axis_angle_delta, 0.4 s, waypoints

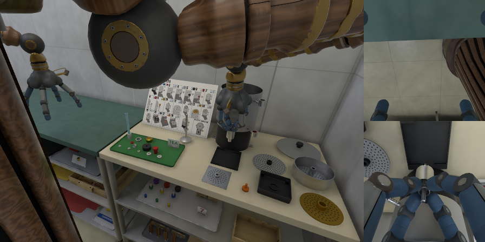R 554 -344 179, 21 -5 -98, 73 68 12, 18, tips 0 -19 178, 19 -1 178, 0 18 178, -18 -1 179. L 354 474 189, 1 0 -100, 68 -74 0, 195, tips 0 110 179, 110 0 179, 0 -110 179, -110 0 179. Base. Camera -147 -403 548, 82 34 -46, 39 -92 2

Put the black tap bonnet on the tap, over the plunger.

right position: 0.0 0.0 0.1; rotation: 0.04 0.64 0.76 0.9; gripper: 2.6; thumb: 0.0 -0.3 0.0; index: 0.4 0.1 0.0; middle: 0.0 0.5 0.0; ring: -0.5 0.0 0.0
left position: 0.0 0.1 0.0
base: 0.0 0.0 0.0
